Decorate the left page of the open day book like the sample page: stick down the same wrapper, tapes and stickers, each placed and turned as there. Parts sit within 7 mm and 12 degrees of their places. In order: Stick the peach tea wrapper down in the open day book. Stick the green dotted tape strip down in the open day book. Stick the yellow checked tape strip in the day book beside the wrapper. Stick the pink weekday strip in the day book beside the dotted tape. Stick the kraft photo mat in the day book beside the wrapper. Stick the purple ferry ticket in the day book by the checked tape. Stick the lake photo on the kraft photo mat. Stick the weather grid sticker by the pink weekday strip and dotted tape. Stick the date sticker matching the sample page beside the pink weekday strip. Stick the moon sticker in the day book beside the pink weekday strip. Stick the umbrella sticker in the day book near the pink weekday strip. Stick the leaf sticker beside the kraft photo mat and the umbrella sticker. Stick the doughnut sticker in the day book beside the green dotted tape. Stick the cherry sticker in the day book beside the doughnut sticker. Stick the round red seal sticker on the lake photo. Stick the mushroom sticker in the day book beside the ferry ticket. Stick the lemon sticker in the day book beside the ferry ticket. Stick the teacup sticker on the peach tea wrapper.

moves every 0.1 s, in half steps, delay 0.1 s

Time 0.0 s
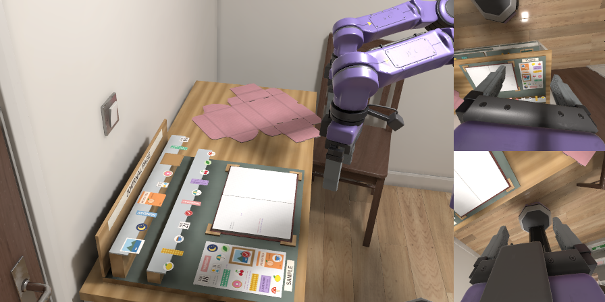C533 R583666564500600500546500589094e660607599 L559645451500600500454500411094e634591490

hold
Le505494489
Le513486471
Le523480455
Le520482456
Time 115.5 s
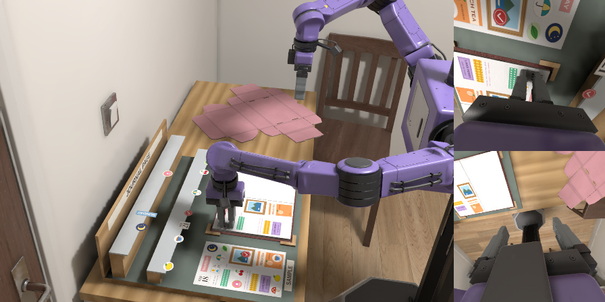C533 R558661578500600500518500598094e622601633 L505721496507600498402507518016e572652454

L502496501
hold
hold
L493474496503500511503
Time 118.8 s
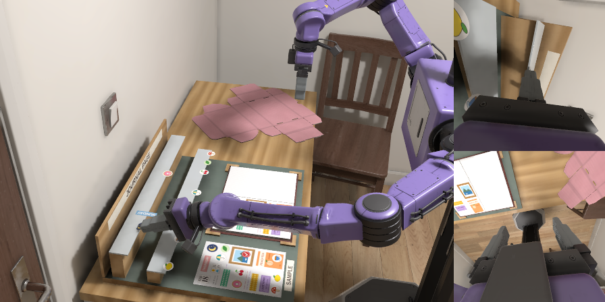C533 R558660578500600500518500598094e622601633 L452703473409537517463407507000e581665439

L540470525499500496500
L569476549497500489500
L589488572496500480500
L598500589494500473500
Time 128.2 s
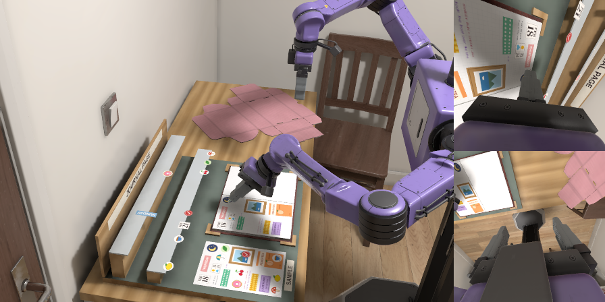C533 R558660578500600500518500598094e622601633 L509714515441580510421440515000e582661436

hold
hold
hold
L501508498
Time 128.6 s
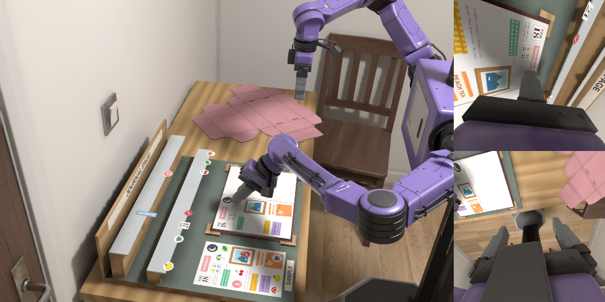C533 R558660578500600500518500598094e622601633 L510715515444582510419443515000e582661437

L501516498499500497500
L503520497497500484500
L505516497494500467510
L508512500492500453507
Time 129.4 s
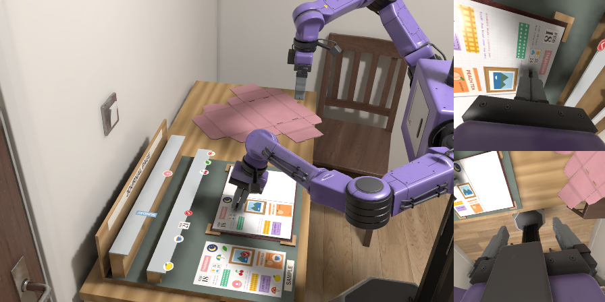C533 R558660578500600500518500598094e622601633 L511720514476597503405476518010e576658445

L504508499492500458500
L504510501494500467500
L502512501495500475500
L500512500496500486500
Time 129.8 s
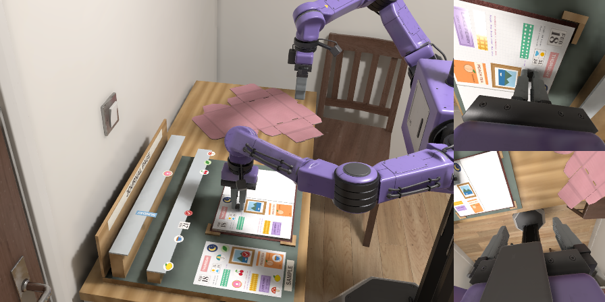C533 R559660578500600500518500598094e622601633 L512721514501600499402501518012e571656455

L500508500498500493500
L501504498
hold
L501500498
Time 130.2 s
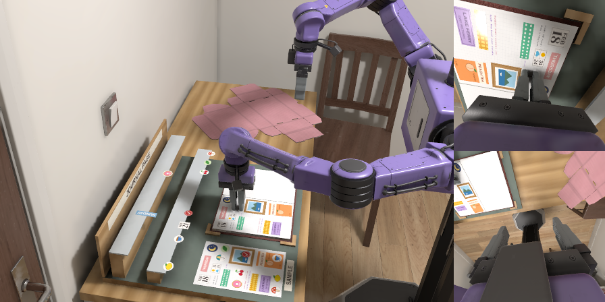C533 R558660578500600500518500598094e622601633 L512722514506600498402506518010e570656458

L500496500
L500494500
L501492498500500500506
L509494497
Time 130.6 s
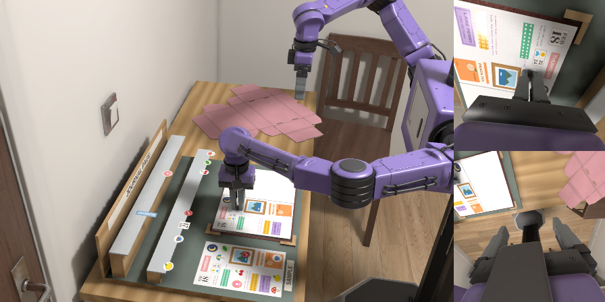C533 R558660578500600500518500598094e622601633 L512721514506600498402506518010e570656458

L516496497499498497500
L513502498
L507506498
L503508499
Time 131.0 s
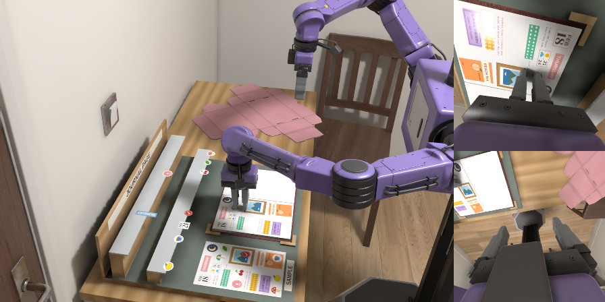C533 R558660578500600500518500598094e622601633 L514721514507600498402507517016e571656457

L500510500
hold
L500504500
L500494500
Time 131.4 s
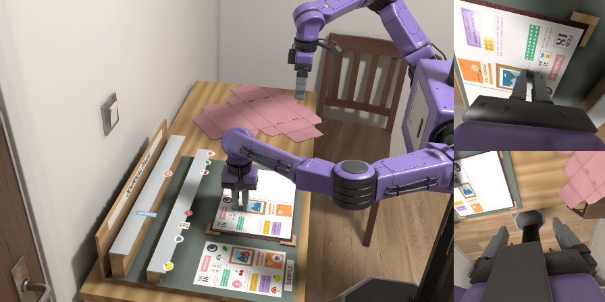C533 R559660578500600500518500598094e622601633 L515722513507600498402507517016e571656457

L500486500
L500484500
hold
hold
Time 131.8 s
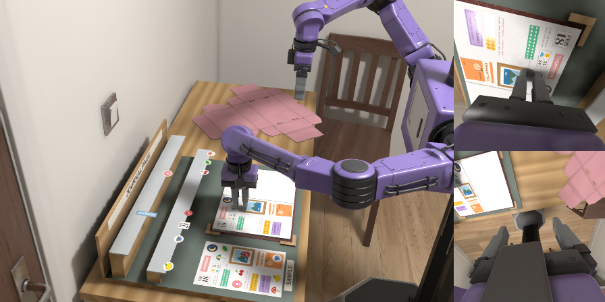C533 R558660578500600500518500598094e622601633 L514720513507600498402507517016e571655457

L500498500
hold
hold
hold
L499482516502502513503
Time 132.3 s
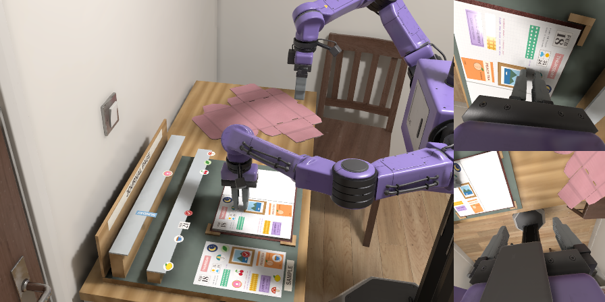C533 R558660578500600500518500598094e622601633 L514719513507600498402507517016e571655457

L495466536506502529500
L492458560508500547500
Re499500502 L489464574511500558500e508510482
L486472586513500565500
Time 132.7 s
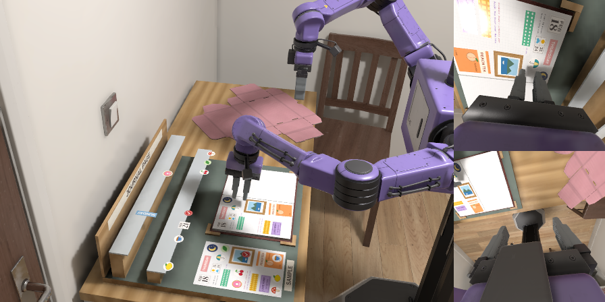C533 R558660578500600500518500598094e622601633 L513714520488599501402488518019e572654454

L483480589513500567500
L478486590513500567500
L476490591513502567500
L472496590512502569500
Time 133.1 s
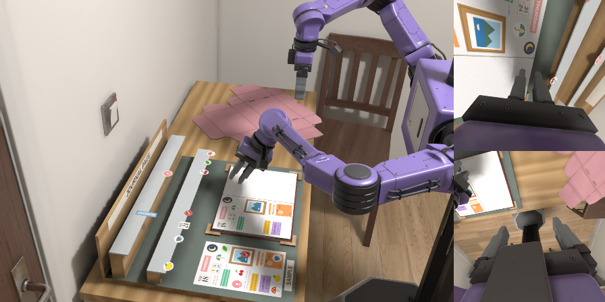C533 R558660578500600500518500598094e622601633 L510710536449586508416449515019e572657454

L466500588514502569500
L458506581514500569500
L451512575513500565500e495562561
L451520558509502551500e502570555
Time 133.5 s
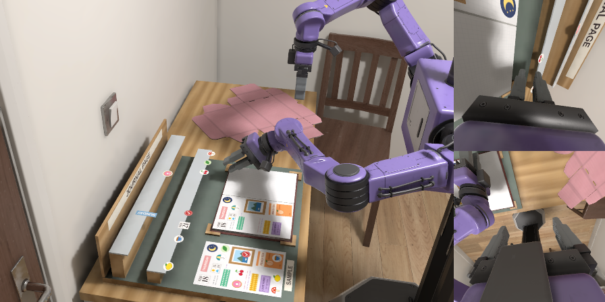C533 R558660578500600500518500598094e622601633 L503710551419557514444418510019e570662462

L450524541506502535500e509574545
L452522521502500520500e511558533
L455516509e507536525
L465506504e503516518
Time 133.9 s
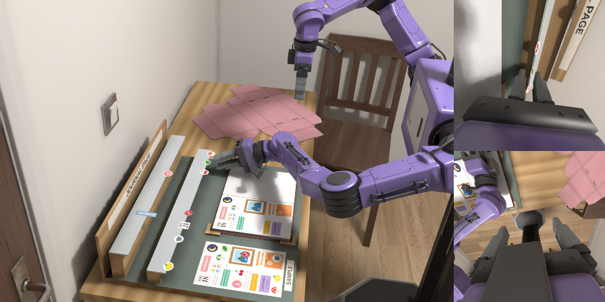C533 R558660578500600500518500598094e622601633 L495714559409538517462408507019e570674471

L475500500
L485496502
hold
hold
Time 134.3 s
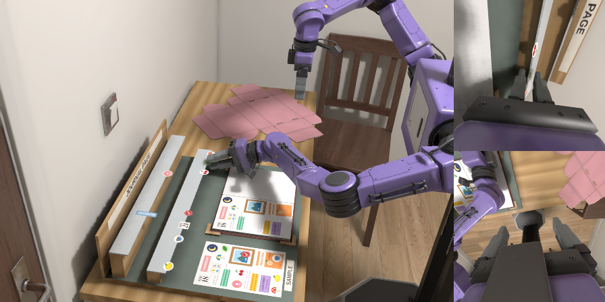C533 R558660578500600500518500598094e622601633 L490714560409538517463407507019e571676474

hold
L501500498500500500481
hold
hold
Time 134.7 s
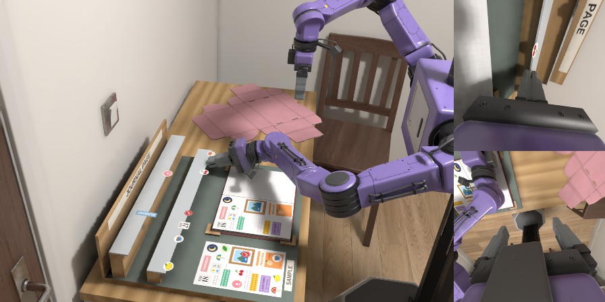C533 R558660578500600500518500598094e622601633 L491714559409538517463407508001e571676474

hold
hold
L500494500
L504482495
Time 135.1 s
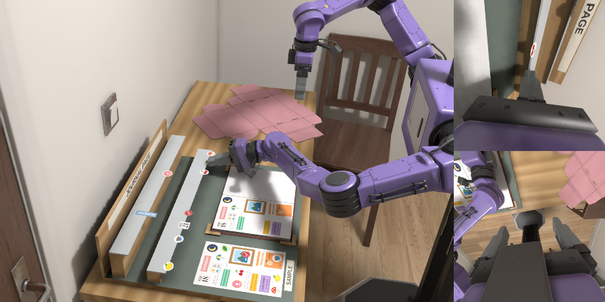C533 R558660578500600500518500598094e622601633 L490713559409537517463407507000e571676474

L519474479498500493500
L538474459497500484500
L555482431494500471500
L562490410494500460500
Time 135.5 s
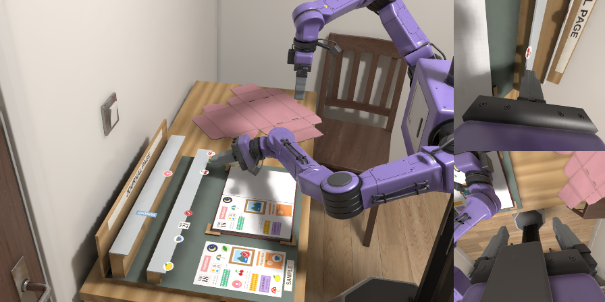C533 R558660578500600500518500598094e622601633 L494710555411543516458410509000e570673469

L562502396492498453500
L561512391491498449500
L559522391489500448500
L556528394491500449500
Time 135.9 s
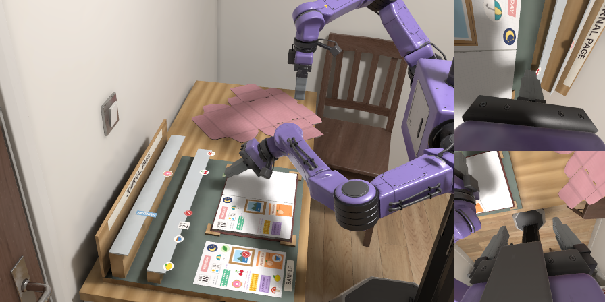C533 R558660578500600500518500598094e622601633 L505710537426566513435425512000e573667453

L543534417494500460500
L528532444496500474500
L515524473496500486500
hold
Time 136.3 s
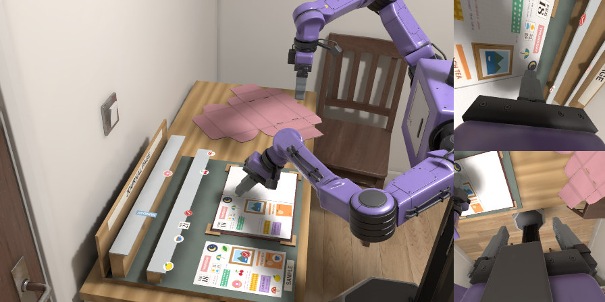C533 R558660578500600500518500598094e622601633 L512715523442581510420441515000e579664442

hold
hold
hold
L501506498
L500514500501500496500
